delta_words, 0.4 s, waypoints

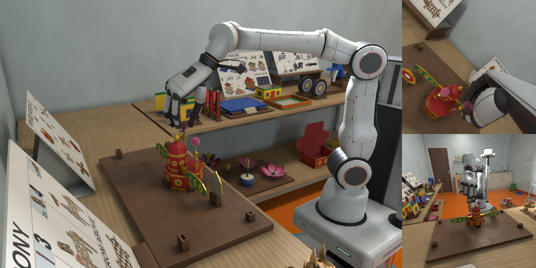R -52 334 929, -8 98 19, -87 3 -49, 18, tips 21 47 177, 33 84 178, 9 88 178, -14 61 80, -31 59 73. Base. Camera 542, 0 37 93, 100 0 0

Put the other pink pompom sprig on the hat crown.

R right 1 down 5 tipnear 1 tipleft 1 close 15t500513496i499495499m499492497r500500500l501500500 B500500500
